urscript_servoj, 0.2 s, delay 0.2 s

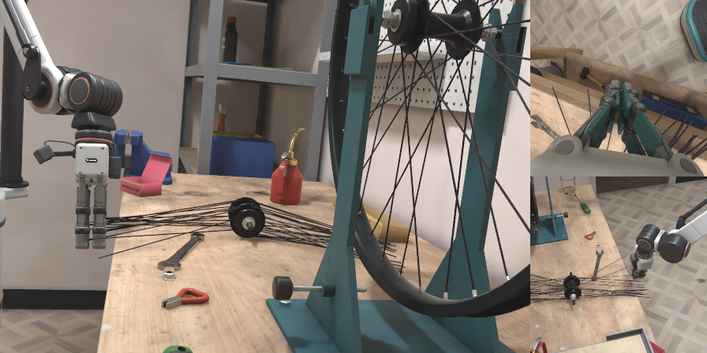R joints -2 19 142 -11 77 -43, 564 -31 -6, 23 -17 -96, -68 67 -29, 5. Torso joints 18. Camera 1303 -673 275, -52 84 -15, 84 54 10
servoj([-0.0271, 0.3355, 2.4770, -0.1865, 1.3404, -0.7471])
rq_move(244)
set_torso([0.018])

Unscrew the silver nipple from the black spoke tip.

servoj([-0.1641, 0.3447, 2.6446, -0.5153, 1.1830, -0.4623])
rq_move(212)
